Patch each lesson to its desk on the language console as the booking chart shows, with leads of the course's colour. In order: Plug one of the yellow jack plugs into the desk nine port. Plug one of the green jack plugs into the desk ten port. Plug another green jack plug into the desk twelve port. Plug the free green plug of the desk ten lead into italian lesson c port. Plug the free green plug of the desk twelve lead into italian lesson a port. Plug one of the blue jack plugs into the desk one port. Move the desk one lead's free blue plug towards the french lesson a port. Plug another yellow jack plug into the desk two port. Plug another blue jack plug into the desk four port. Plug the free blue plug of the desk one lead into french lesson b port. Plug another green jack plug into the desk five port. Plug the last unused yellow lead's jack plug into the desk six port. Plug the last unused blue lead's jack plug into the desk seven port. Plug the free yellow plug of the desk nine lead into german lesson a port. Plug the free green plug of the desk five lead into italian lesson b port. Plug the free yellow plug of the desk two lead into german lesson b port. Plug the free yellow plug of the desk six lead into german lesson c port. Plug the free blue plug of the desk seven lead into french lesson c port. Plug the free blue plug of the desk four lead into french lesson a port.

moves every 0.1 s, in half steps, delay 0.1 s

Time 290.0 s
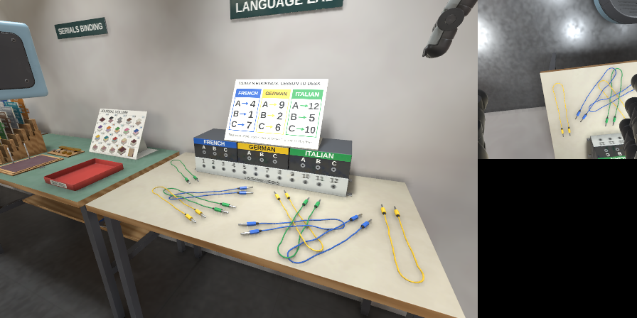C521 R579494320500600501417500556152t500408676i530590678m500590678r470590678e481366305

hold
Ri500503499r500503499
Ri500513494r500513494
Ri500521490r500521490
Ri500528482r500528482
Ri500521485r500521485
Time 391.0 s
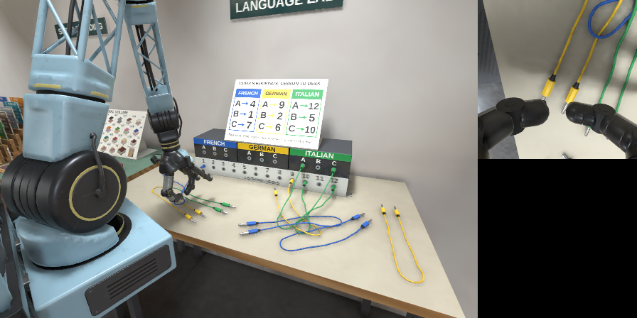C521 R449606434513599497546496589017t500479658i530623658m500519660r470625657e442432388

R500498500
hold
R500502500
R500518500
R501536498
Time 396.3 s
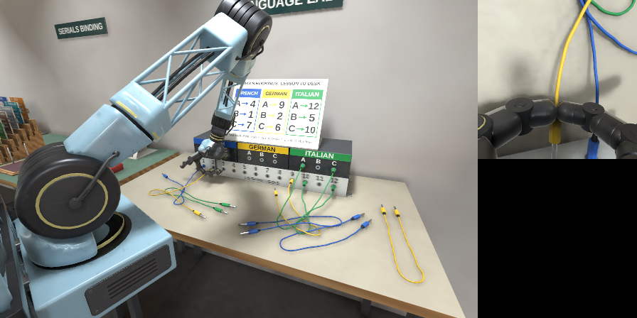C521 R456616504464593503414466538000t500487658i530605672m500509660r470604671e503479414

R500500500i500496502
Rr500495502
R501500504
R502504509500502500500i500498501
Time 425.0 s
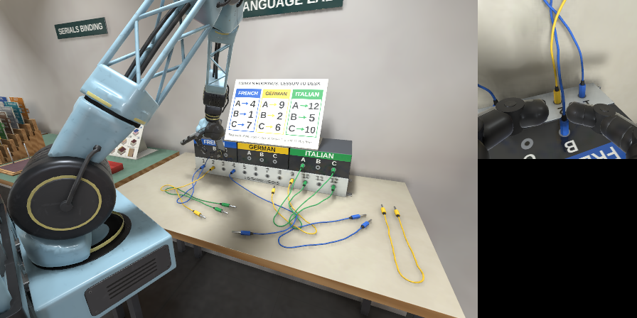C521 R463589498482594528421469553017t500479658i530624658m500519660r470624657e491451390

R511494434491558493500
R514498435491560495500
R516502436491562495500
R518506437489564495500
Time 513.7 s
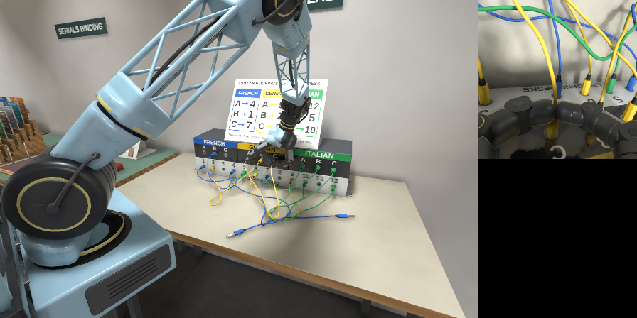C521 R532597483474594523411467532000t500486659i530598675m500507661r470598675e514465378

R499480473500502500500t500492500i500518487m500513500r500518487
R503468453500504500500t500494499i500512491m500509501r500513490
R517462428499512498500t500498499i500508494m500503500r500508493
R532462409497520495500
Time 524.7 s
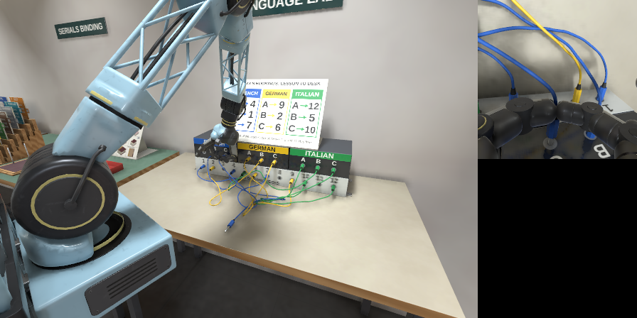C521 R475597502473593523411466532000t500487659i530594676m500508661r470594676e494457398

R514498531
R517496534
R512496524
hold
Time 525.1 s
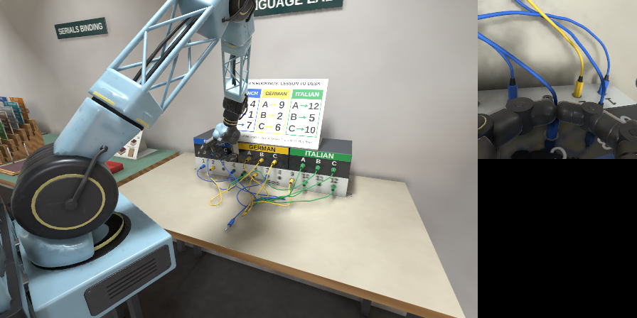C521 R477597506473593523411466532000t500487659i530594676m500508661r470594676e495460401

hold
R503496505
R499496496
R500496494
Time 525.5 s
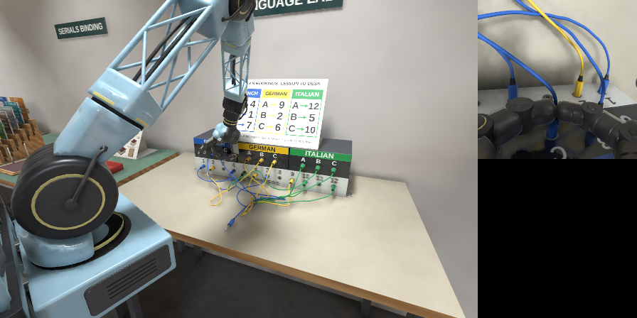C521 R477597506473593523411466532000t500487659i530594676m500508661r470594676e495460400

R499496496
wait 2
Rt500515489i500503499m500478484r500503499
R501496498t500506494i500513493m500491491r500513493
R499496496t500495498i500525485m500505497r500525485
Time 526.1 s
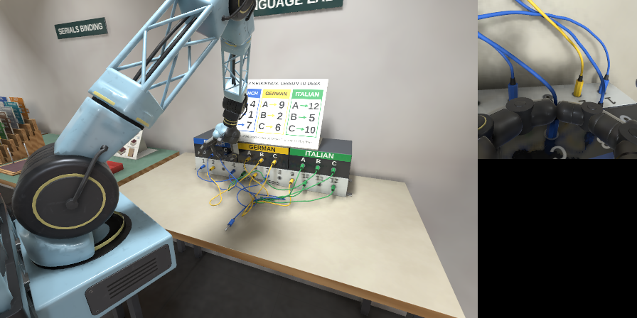C521 R477597506473593524411466532000t500487660i530594676m500508661r470594676e495459400

R497494489500502500500t500492500m500511499
R498480472500508500500t500491500i500515489m500512500r500516489
R500468456501516498500t500494499i500509493m500509501r500510493
R503464438499536498500t500497499i500507495m500503500r500507495e456440442
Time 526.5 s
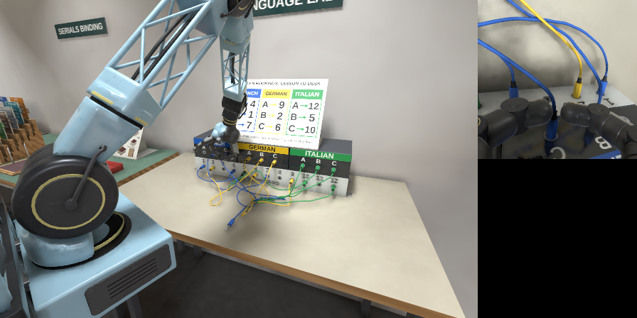C521 R477595504474593524412466534011t500481659i530618662m500516660r470618662e494457397

R505466426497556495500t500500499i500504497e442432435
R508472423495566494500i500502499
R508478427495568494500
R509488440495564496500
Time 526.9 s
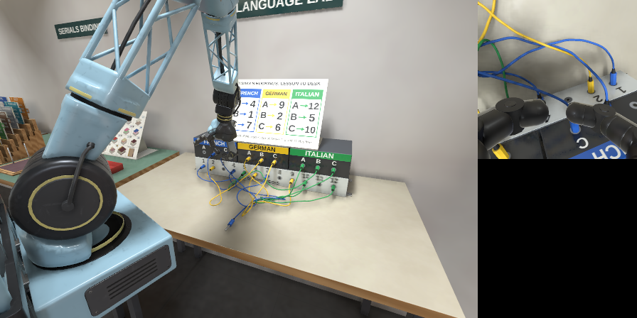C521 R478588489487594530430470564017t500479657i530624657m500519660r470624658e481443385

R510492445495558496500r500502498
R512494449494554498500
R509494453494552498500
R511498453492550498500e443484496
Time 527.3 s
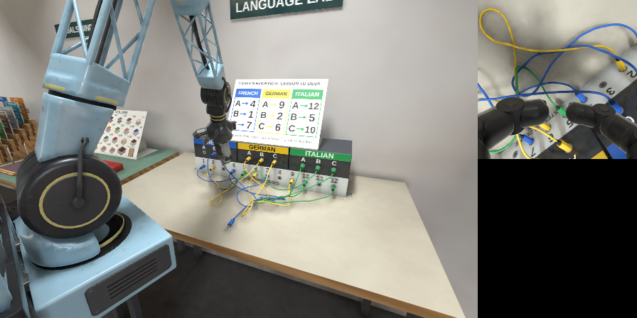C521 R481586477502595530465473589017t500479658i530625657m500519660r470623659e461434382

R511500453492550498500e451486498
R512500451492552498500e450488500
R512500449492554498500
R515502446492562500500
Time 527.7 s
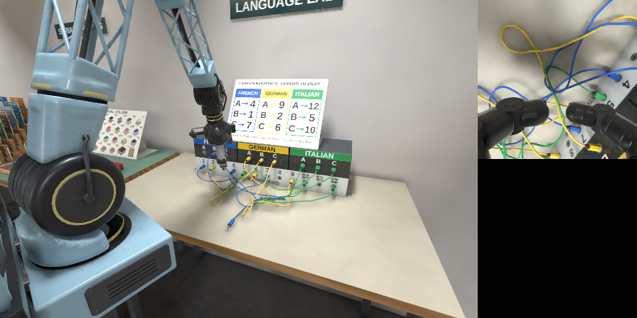C521 R483586466512597523501477597017t500479658i530625657m500519660r470623659e450430381

R517504442492568500500
R518508438492570500500
R518508438493570502500
R520510439493572504500
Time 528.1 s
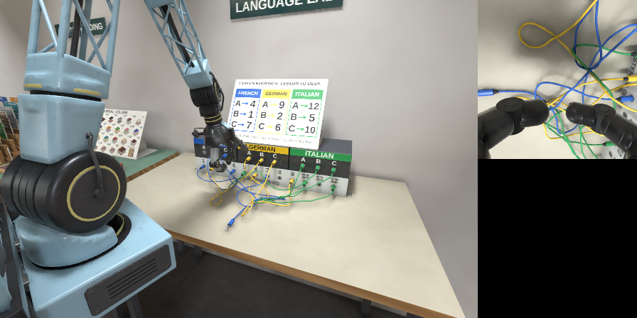C521 R487587454520598510547481586017t500479658i530625657m500519660r470623659e443429381

R519512441493572504500
R517516442494572505500
R517518442494572505500
R516524444496570505500
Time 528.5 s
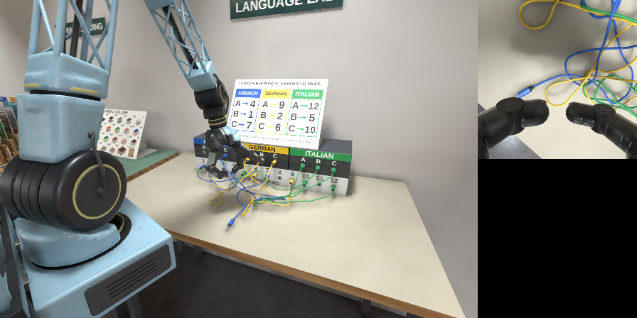C521 R491590441517598497586487550017t500479658i530625657m500519660r470623659e442430383

R513530448498568506500
R509536455498562506500
R506538464498550506500
R503538476499532504500
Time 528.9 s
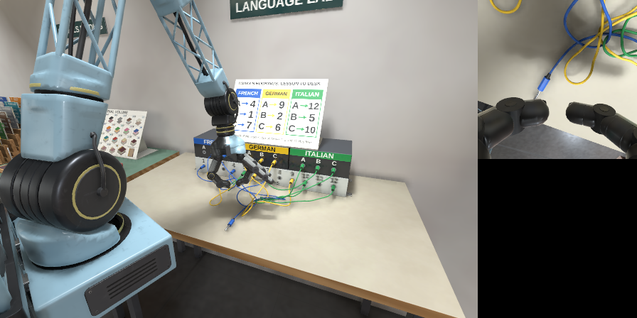C521 R493596429509599488600491502017t500479658i530625657m500519660r470623659e445432387

R499534483499514502500
R498520491500504500500
hold
hold
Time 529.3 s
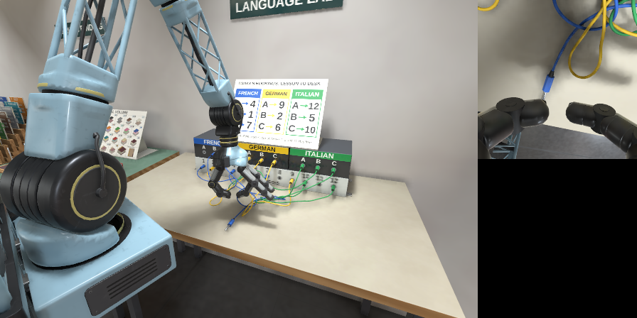C521 R493603425505599486599493486017t500479658i530625657m500519660r470623659e448435393

hold
hold
R500522500500504500500
R498546499500510500500
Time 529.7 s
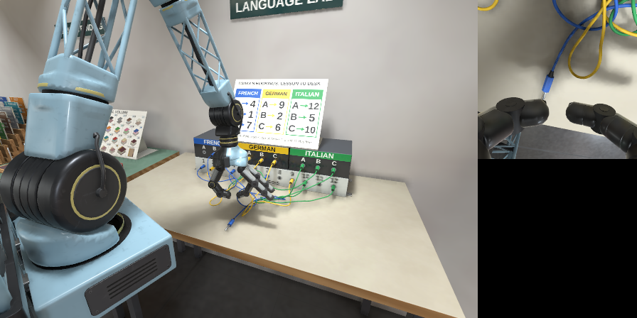C521 R493603425505599487599493486017t500479658i530625657m500519660r470623659e448435393

R498564501502522501500
R498568501502530501500
R498564499502524501500
R498556499502512501500
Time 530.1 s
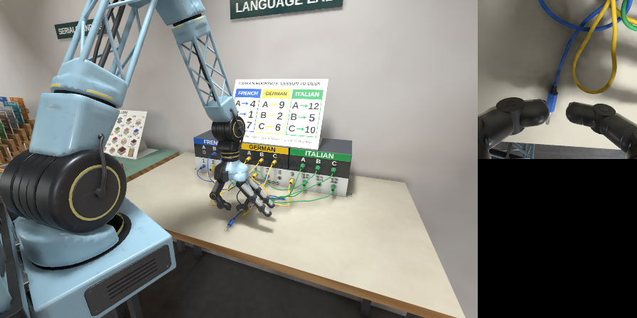C521 R493616425503599486595493470017t500479658i530625657m500519660r470623659e453441404

R498542499
R501530498
R498518499501500498500
R498510499
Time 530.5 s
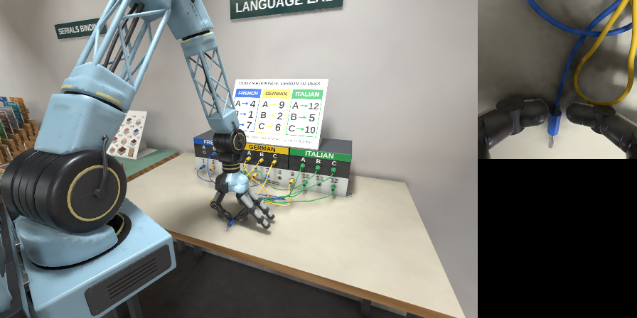C521 R493625425502599486594493467017t500479658i530625657m500519660r470623659e458448411

hold
hold
Rt500499501
hold
Rt500500501m500499500r500502498
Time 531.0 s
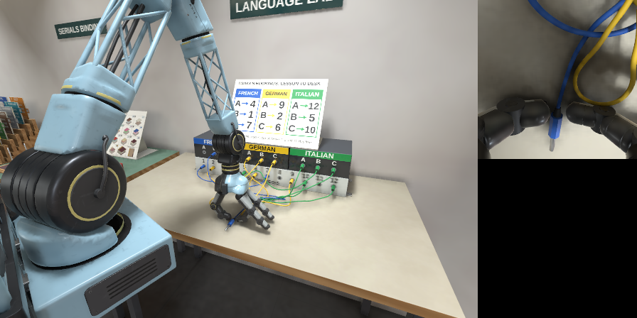C521 R492625425503599487594493467016t500480657i530625657m500519660r470623659e458448412

R502502499t500504501m500496500
hold
Rm500496501
R501502498t500503501m500496501
Rt500503501m500495500
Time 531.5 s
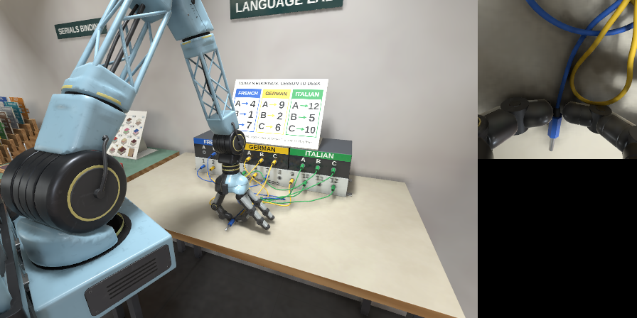C521 R493625425503599487594493467008t500483657i530625657m500515660r470622659e458448412

R501500498t500503501m500495500
R501498498t500498500m500499499
R500496500t500504498i500498502m500491495r500501499
R500492500t500510494i500494505m500483489r500497502
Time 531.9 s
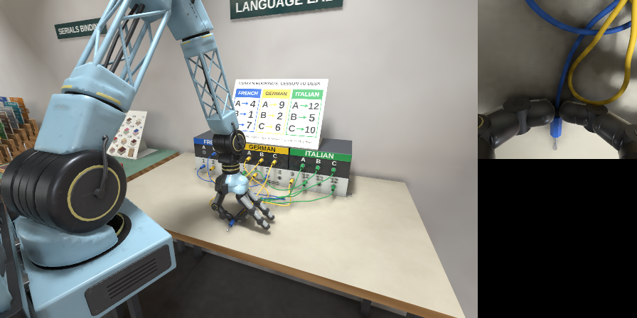C521 R493625425503599487594493467004t500485658i530625657m500512660r470622660e458448412

R500482500t500509495i500493506m500485492r500493506
R501462498t500506497i500492506m500491496r500491507
R501440498500498500500t500504498i500492506m500494498
R500416500500484500500t500503499i500492506m500497499r500499501
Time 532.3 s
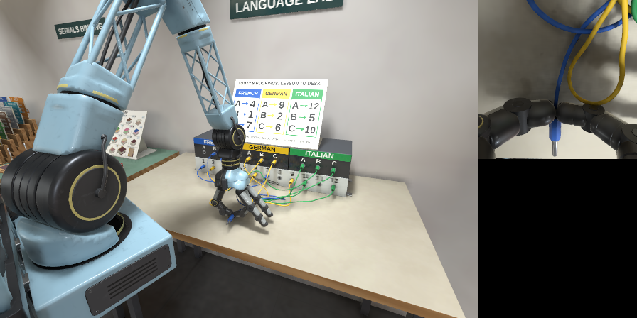C521 R493619425503599487594493467000t500486658i530617663m500509659r470613667e456445408

R501404502502466501500i500493505m500496499r500502498
R503412503504446501500i500496502m500495498r500504497
R503432505504432501500t500504498i500499500m500494497
R499448510503426503500r500505496
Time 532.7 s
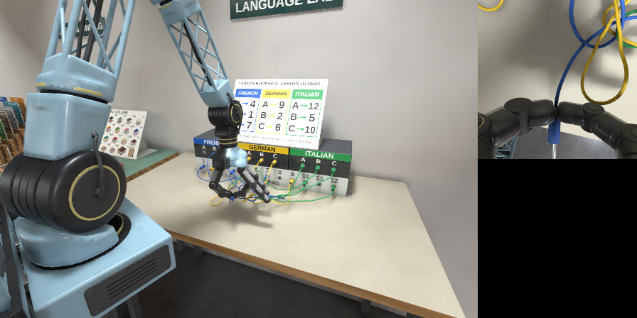C521 R493601425506599491600494496000t500486658i530609669m500509660r470612668e448434391

R497456512503424503500t500505498m500493496
R496464513503424503500t500505497m500492495
R494470515505424506500t500506497m500491495
R491476518502424507500m500490495
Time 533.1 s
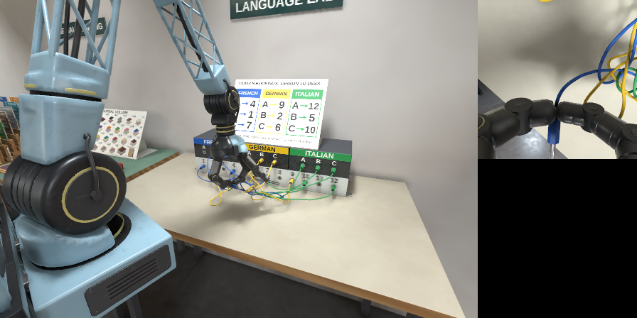C521 R492592428508600498586494551000t500487658i530610668m500509660r470612667e447429378

R489478518502424507500t500507496i500499501m500489494
R485482523502424507500
R483484524502424507500t500508496i500498501m500488493r500503497
R478486525500424506500t500508495i500498501m500487492r500503498
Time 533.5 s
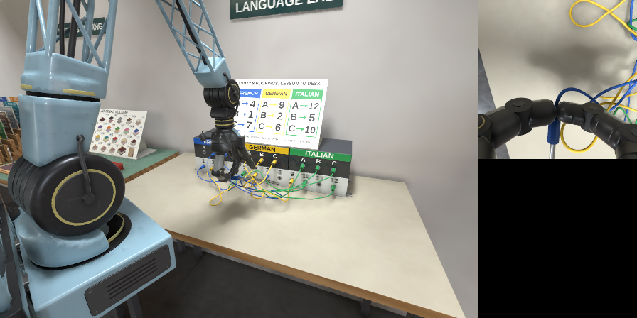C521 R489588433503600503545496589000t500487658i530610668m500508660r470612667e448427372

R478488527500424506500t500509495i500497502m500486492
R474490532498424508500
R471492535498426508500t500510494i500497502m500485490r500501499
R466494540498426508500m500484490
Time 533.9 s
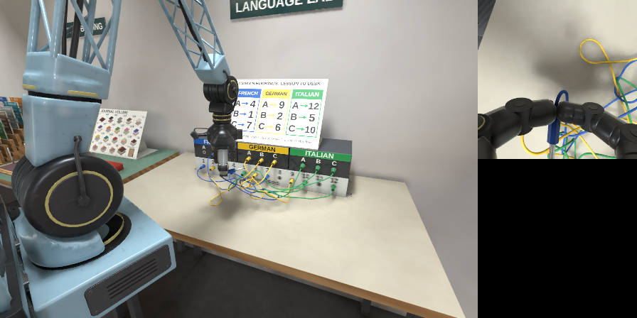C521 R484585439497600502489498599000t500487658i530607670m500508660r470614666e450428371

R461496541496424505500t500511493i500497502m500483489r500499501
R459500549494426505500i500497502r500497502
R453500555494428505500t500512493i500497502m500482488r500496503
R447502562495428503500
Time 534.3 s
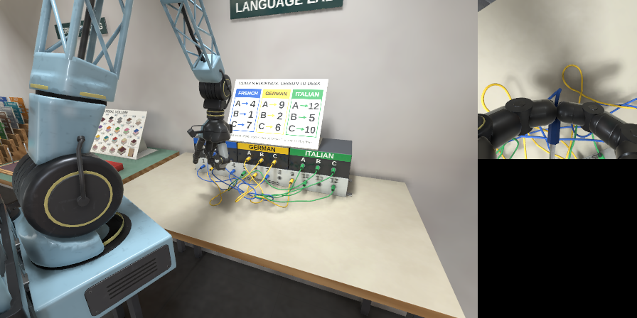C521 R475584449494600496438499579000t500487658i530604672m500509660r470612667e454430376

R441504566497434503500t500513492i500498501m500480487r500497502
R443508567497450503500
R449508562498466501500i500497501m500479486r500499500
R459508549500482500500t500514491i500497501m500478485r500498501
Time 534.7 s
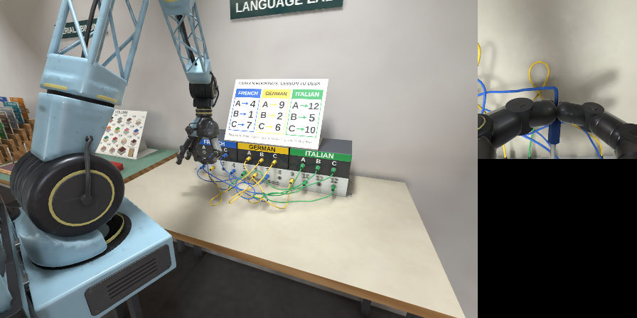C521 R464586462495599490411500545000t500487658i530601673m500509661r470608670e457434387

R469506535i500496502m500477484r500497502
R486502519t500512493i500496502m500481488r500493504
Rt500508495i500494503m500487492
Rt500507496m500488493r500496502
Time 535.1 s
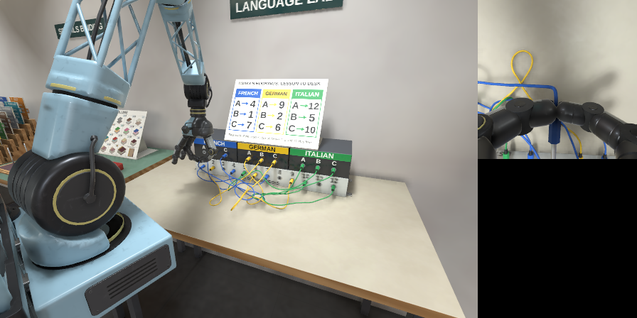C521 R458587469496599490408500540000t500487658i530597675m500508661r470604672e457437393

Ri500498501r500496502
hold
R494500507
R484502518
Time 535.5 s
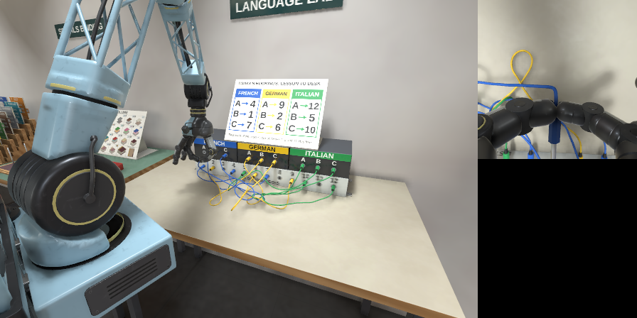C521 R458587469495599490409500540000t500487658i530594677m500508661r470600675e457437393

R475506535r500498501
R467510551
R462512560
R461516562500500500500
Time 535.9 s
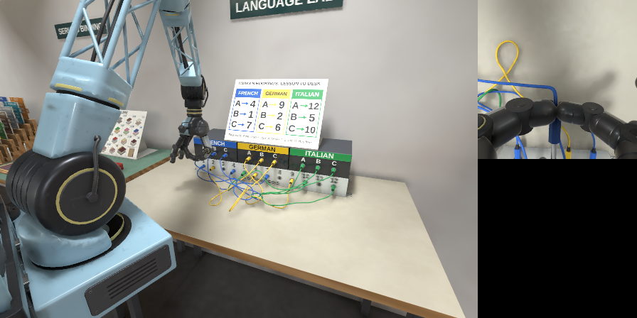C521 R453588478495599490409500540000t500487658i530594677m500508661r470598675e457440398

R465516563
R469518566
R474520568
R483522568
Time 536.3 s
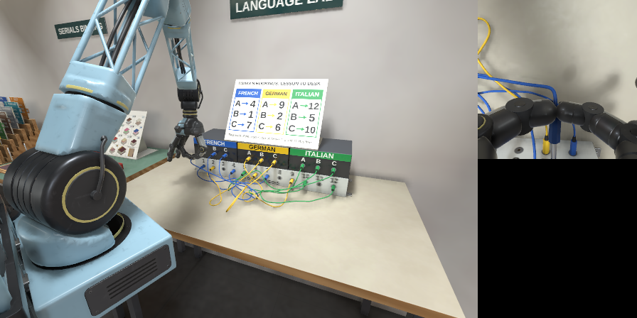C521 R445592491495599489408500540000t500487658i530594677m500508661r470598676e457446410

R489522566r500499500
R498520558
R503516547t500508495m500487492r500499500
R507510533r500498501
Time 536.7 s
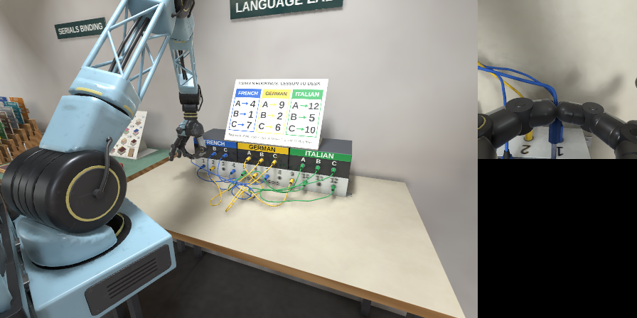C521 R444596505495599489408500540000t500487658i530594677m500508661r470596676e457455421

R507506521m500488493
R504502509
Rr500499500
hold
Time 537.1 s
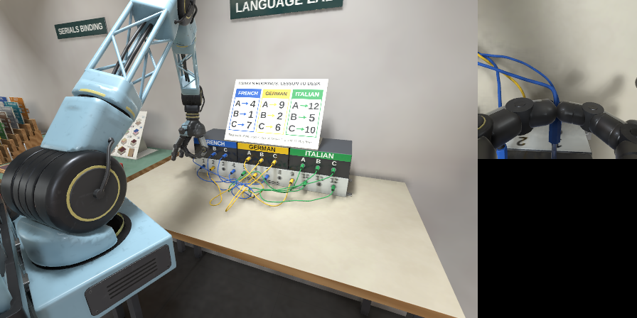C521 R445598509495599490408500540000t500487658i530594677m500508661r470595677e458458425

hold
R503502503
R506504508500502500500
R507504510
R505504510499502498500
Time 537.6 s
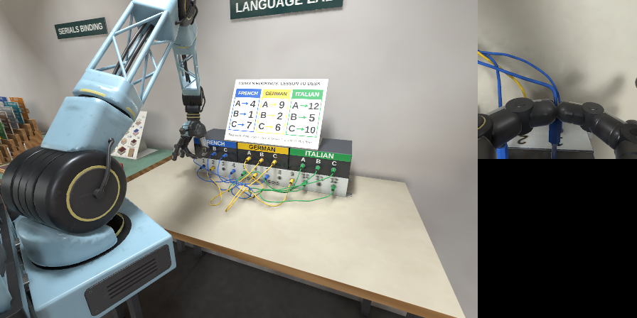C521 R446598510495599490409500541000t500487658i530594677m500508661r470594676e458459425

R508506515
R508506521502500499500
R506498516512496495500
R501488504523492492500
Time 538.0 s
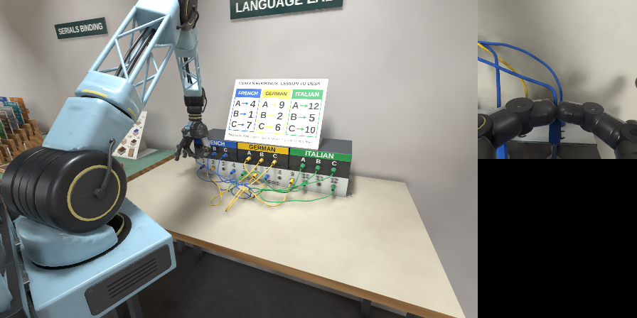C521 R447600513497600491409501541000t500487658i530594677m500508661r470594676e458461427

R499484498528490489500m500487492
R501488498528490489500t500510494m500485490
R501494504519492493500t500512493m500482489
R500496506t500513492m500480487
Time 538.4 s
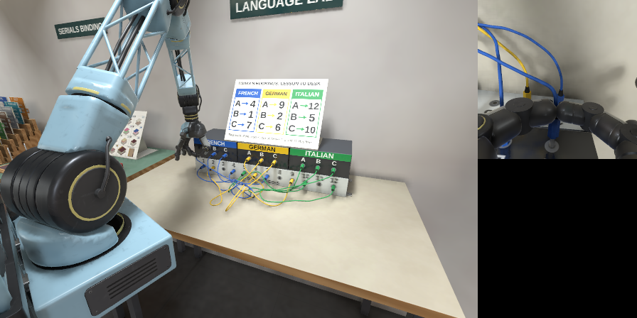C521 R448598514504600509406500535000t500487659i530594677m500508661r470594676e454454421

R502498507t500515490m500478485
Rt500517489m500476483
hold
hold
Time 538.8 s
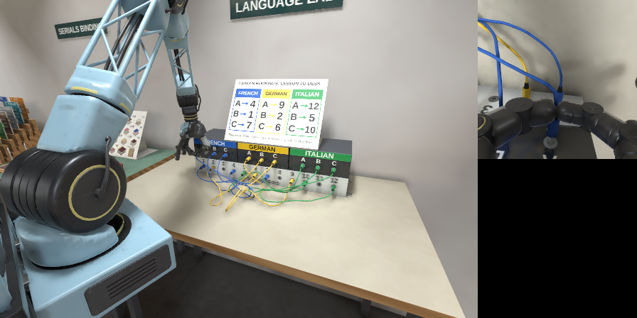C521 R448597514504599510406500534000t500487659i530594677m500508661r470594676e453453420

R506498514
R511496526
R514498531
R513496533
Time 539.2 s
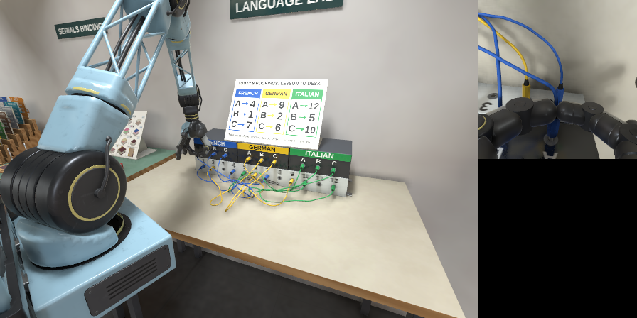C521 R449597517504599510406500534000t500487659i530594677m500508661r470594676e454454421

R510496524
hold
hold
R503496505
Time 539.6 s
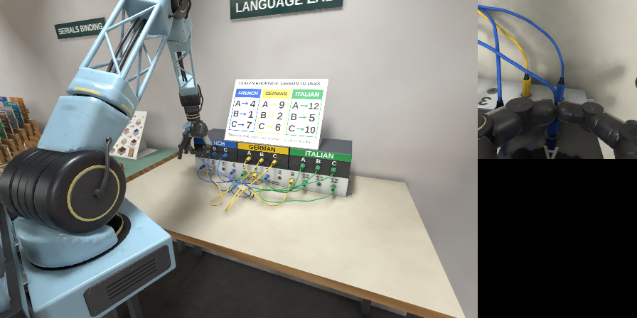C521 R449598518504599510406501534000t500487659i530594677m500508661r470594676e455456423

R497496495
R497496495
R497496495
hold
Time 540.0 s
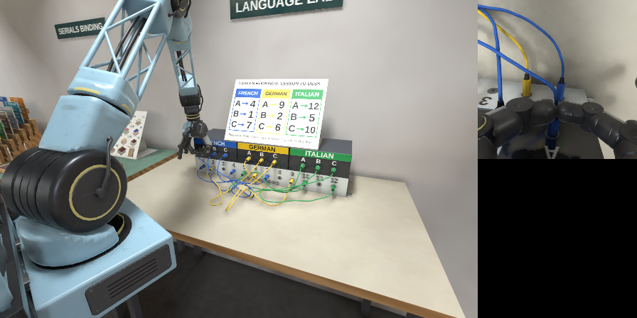C521 R450597518504599510406500534000t500487660i530594677m500508661r470594676e454455422

hold
R499496498t500513490i500503498m500479485r500503499
Rt500500495i500515492m500497493r500514493
R497496495t500484498i500522487m500518498r500526484
R495494488t500478500i500522486m500524499r500522486
R492478477t500477502i500516489m500528502r500516489
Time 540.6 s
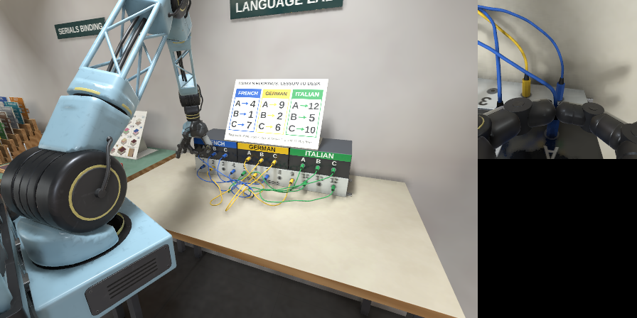C521 R449597518504599510406500534002t500484658i530606671m500509658r470606671e454455422

R488464463i500512491m500516501r500509492
R482450441t500492501m500506500
R479442421t500497500m500501500
R481446407500498500500
